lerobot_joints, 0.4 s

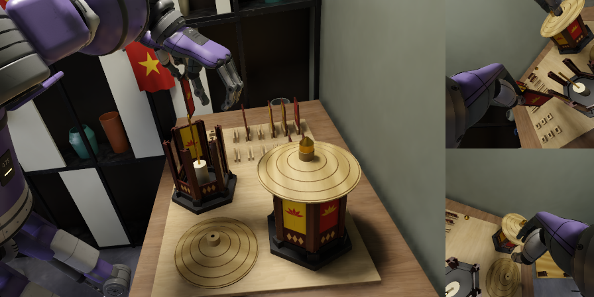R joints 133 19 -95 96 -107 94 -85, 541 -14 324, 0 0 -100, 94 -34 0, 34, tips 15 22 124, 21 72 125, 4 71 125, -12 72 122. L joints 135 54 -94 133 65 -95 65, 448 190 309, 7 32 -94, -99 10 -4, 0, tips 15 -40 125, 16 -55 126, 6 -45 63, -10 -42 56. Torso joints 458. Base. Camera 589 -561 564, -8 84 -54, 99 0 -15
{"right_j1.pos": 133.2, "right_j2.pos": 18.7, "right_j3.pos": -94.5, "right_j4.pos": 95.6, "right_j5.pos": -107.4, "right_j6.pos": 93.9, "right_j7.pos": -85.5, "right_grip.pos": 36, "right_thumb_x.pos": 14.6, "right_thumb_y.pos": 22.3, "right_thumb_z.pos": 123.9, "right_index_x.pos": 20.9, "right_index_y.pos": 71.8, "right_index_z.pos": 125.2, "right_middle_x.pos": 4.1, "right_middle_y.pos": 71.5, "right_middle_z.pos": 124.9, "right_ring_x.pos": -12.4, "right_ring_y.pos": 72.3, "right_ring_z.pos": 121.7, "left_j1.pos": 134.5, "left_j2.pos": 54.2, "left_j3.pos": -94.2, "left_j4.pos": 133.1, "left_j5.pos": 65.5, "left_j6.pos": -94.5, "left_j7.pos": 64.6, "left_grip.pos": 0, "left_thumb_x.pos": 15.0, "left_thumb_y.pos": -40.1, "left_thumb_z.pos": 124.7, "left_index_x.pos": 16.1, "left_index_y.pos": -55.4, "left_index_z.pos": 125.6, "left_middle_x.pos": 6.1, "left_middle_y.pos": -45.0, "left_middle_z.pos": 63.3, "left_ring_x.pos": -10.1, "left_ring_y.pos": -42.3, "left_ring_z.pos": 56.4, "t1.pos": 458.2, "forward.pos": 0.0, "left.pos": 0.0, "turn_left.pos": 0.0}

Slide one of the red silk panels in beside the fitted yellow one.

{"right_j1.pos": 133.0, "right_j2.pos": 18.7, "right_j3.pos": -94.6, "right_j4.pos": 95.5, "right_j5.pos": -107.5, "right_j6.pos": 93.8, "right_j7.pos": -85.4, "right_grip.pos": 36, "right_thumb_x.pos": 14.6, "right_thumb_y.pos": 22.0, "right_thumb_z.pos": 123.9, "right_index_x.pos": 20.9, "right_index_y.pos": 71.9, "right_index_z.pos": 125.2, "right_middle_x.pos": 4.1, "right_middle_y.pos": 71.8, "right_middle_z.pos": 124.7, "right_ring_x.pos": -12.4, "right_ring_y.pos": 72.0, "right_ring_z.pos": 121.7, "left_j1.pos": 136.1, "left_j2.pos": 41.5, "left_j3.pos": -91.3, "left_j4.pos": 137.8, "left_j5.pos": 71.3, "left_j6.pos": -100.5, "left_j7.pos": 79.3, "left_grip.pos": 0, "left_thumb_x.pos": 16.1, "left_thumb_y.pos": -48.6, "left_thumb_z.pos": 121.7, "left_index_x.pos": 17.3, "left_index_y.pos": -46.9, "left_index_z.pos": 122.4, "left_middle_x.pos": 6.1, "left_middle_y.pos": -44.3, "left_middle_z.pos": 63.7, "left_ring_x.pos": -10.1, "left_ring_y.pos": -41.6, "left_ring_z.pos": 57.1, "t1.pos": 459.0, "forward.pos": 0.0, "left.pos": -0.1, "turn_left.pos": 0.0}
